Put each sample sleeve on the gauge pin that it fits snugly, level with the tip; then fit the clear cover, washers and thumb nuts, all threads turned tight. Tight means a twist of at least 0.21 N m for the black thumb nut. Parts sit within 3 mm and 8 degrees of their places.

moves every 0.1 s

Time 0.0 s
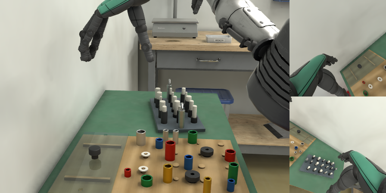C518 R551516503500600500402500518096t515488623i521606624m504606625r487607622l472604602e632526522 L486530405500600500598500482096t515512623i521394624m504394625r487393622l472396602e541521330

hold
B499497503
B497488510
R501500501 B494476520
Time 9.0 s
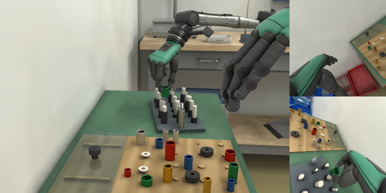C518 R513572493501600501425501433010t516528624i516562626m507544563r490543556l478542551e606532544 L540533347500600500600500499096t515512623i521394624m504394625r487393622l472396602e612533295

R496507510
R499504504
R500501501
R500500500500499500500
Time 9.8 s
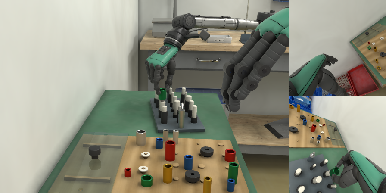C518 R512575496500600501426501433010t516528624i516562626m507544563r490543556l478542551e606532544 L540533347500600500600500499096t515512623i521394624m504394625r487393622l472396602e612533295

R501507499
R500508500
R500512500
R500516500
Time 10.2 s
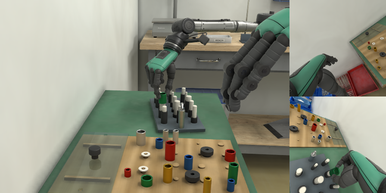C518 R512579496501600499426501433010t516528624i516562626m507544563r490543556l478542551e606533544 L540533347500600500600500499096t515512623i521394624m504394625r487393622l472396602e612533295

R501515500
R501512500
R501507500
hold
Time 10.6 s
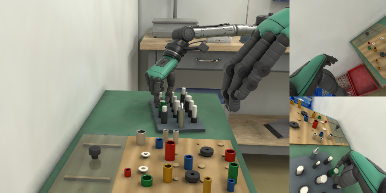C518 R512584496501600499426500433010t516528624i516562626m507544563r490543556l478542551e606535544 L540533347500600500600500499096t515512623i521394624m504394625r487393622l472396602e612533295

hold
R500500500500502500500t501510498i501489497e499496500
R500500500500503500500t500503499i500496499
R500499500500503500500t500499500i500501500
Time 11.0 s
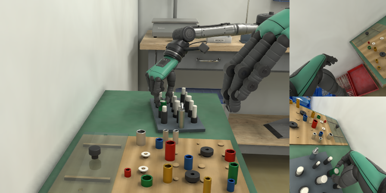C518 R512584496501600499425500434011t516528624i515563626m507544563r490543556l478542551e606534544 L540533347500600500600500499096t515512623i521394624m504394625r487393622l472396602e611533295

R500498501500503500500t500499500
R500497501t500499500i500502500
R500493500t500498500i500502500
R500484498t500495500i500507500m500500502r500499501l500499501
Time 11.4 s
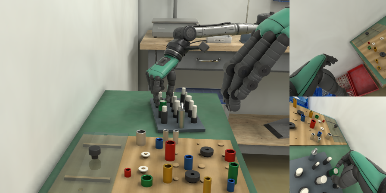C518 R512583496501600499423500437014t516526624i515565626m507544563r490543556l478542551e607534544 L540533347500600500600500499096t515512623i521394624m504394625r487393622l472396602e611533295

R502477495t500495500i500507500m500499506r500500503l500500503
R505476485t500497500r500499504l500499504
R509480474m499500506r500497505l501497504
R513486462500501500500m499500506r500498506l501498505
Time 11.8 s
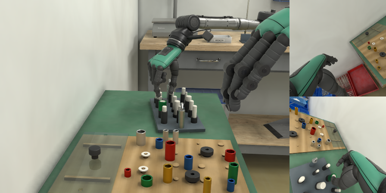C518 R514574490501600499423500437021t516521624i515572626m507544569r490542560l478540555e606532544 L540533347500600500600500499096t515512623i521394624m504394625r487393622l472396602e611533295

R517493454r500500503
R518499449r500501503e490492496
R518502448t499501500r500500502l501500502e486489493
R519503448m500500501e483489491
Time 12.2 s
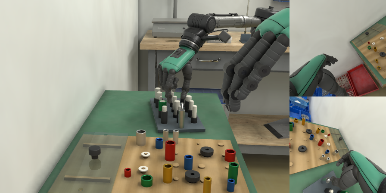C518 R522573469501600500422501437022t515521624i515573626m506543573r490541565l479539559e602528542 L540533347500600500600500499096t515512623i521394624m504394625r487393622l472396602e611533295

R519504448500501500500e480490488
R519505448e476490485
R519505449e474490482
R518504449e473486478
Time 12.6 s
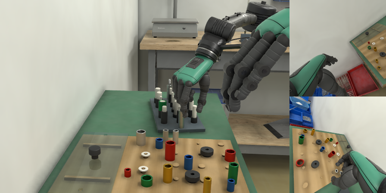C518 R530575447501600501421501438021t515522624i515573626m506543574r490541566l479539560e592524535 L540533347500600500600500499096t515512623i521394624m504394625r487393622l472396602e611533295

R519505449
R519505448500501500500
R519506448
R518507450e471490463
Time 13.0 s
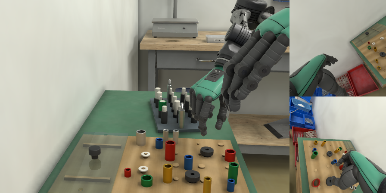C518 R538577425501600501421502439021t515522624i515573626m506543574r490541566l479539560e579519522 L540533347500600500600500499096t515512623i521394624m504394625r487393622l472396602e611533295

R517508453e474490459
R514508460
R512509468
R508508479
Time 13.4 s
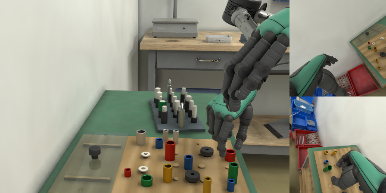C518 R545581407501600502421502439021t515522624i515573626m506543574r490541566l479539560e570516506 L540533347500600500600500499096t515512623i521394624m504394625r487393622l472396602e611533295

R504505488
R502503496
R501501499500501501500
hold
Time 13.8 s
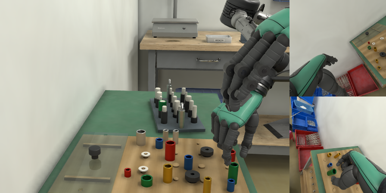C518 R546583404500600501420501440021t515522624i515573626m506543574r490541566l479539560e568517503 L540533347500600500600500499096t515512623i521394624m504394625r487393622l472396602e611533295

R500499500500500500500
hold
hold
R499507500t500502500i499495499
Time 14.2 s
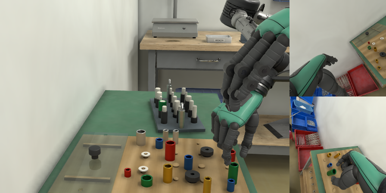C518 R546583404500600501420501440021t515522624i515573626m506543574r490541566l479539560e568517503 L540533347500600500600500499096t515512623i521394624m504394625r487393622l472396602e611533295

R499513500t500504500i499493499
R499513500t500504500
R500509500t500504500i500495500
R501505500t500504500i500496500
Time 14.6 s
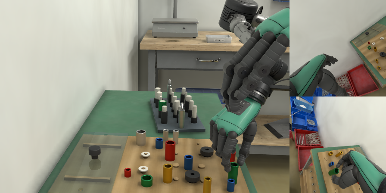C518 R545588404500600501420501440013t515526624i515566625m506543574r490541566l479539560e567519502 L540533347500600500600500499096t515512623i521394624m504394625r487393622l472396602e611533295

Ri500496500
Rt500504500i501495500
Rt500504500i501495500
Rt500501500i500499500
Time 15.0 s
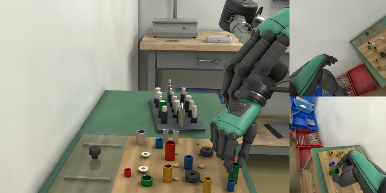C518 R546588404500600501420501440008t515530624i516562626m506543574r490541566l479539560e567520502 L540533347500600500600500499096t515512623i521394624m504394625r487393622l472396602e611533295

Rt500504499i500495499l500500499
R500499501t501510497i501490496m500500497r500500497l500500497
R500497500t501514496i502486495e501496500
R499493501m500500497r500500497l501500497e502494501
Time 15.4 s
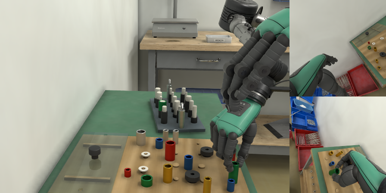C518 R546588404500600501420501440006t515531624i516561625m506543572r490541563l479539557e567519502 L540533347500600500600500499096t515512623i521394624m504394625r487393622l472396602e611533295

R498485509t501514496i502487496m500500497r500500497l501501497e507492510 Le501500499
R496478520m500500497e512493521
R494475533500499500500m500500497r500500497l500500498e521493533
R493479544m500500497r500501497l500500498e527498541
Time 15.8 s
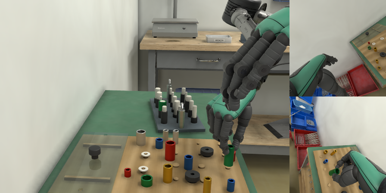C518 R544580412500600501420501439006t515531624i516560625m506544569r490541560l479540555e572516511 L540532347500600500600500499096t515512623i521394624m504394625r487393622l472396602e612532295

R490481550500499500500e532503544
R489485553m500500497r500501497l500501498e535510544
R489487554500498500500e537512539
R490489554t502514496m500500497r499501498e538515536
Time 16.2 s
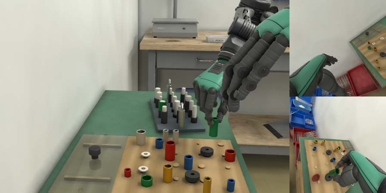C518 R539573434500600501422500438006t515531624i516560625m506544565r490542557l479541552e587519530 L540533347500600500600500499096t515512623i521394624m504394625r487393622l472396602e611533295

R490490554501499500500m500501498l500501499e537515530
R489491554501499500500e535515524
R488491554501498500500e534513520
R488490554
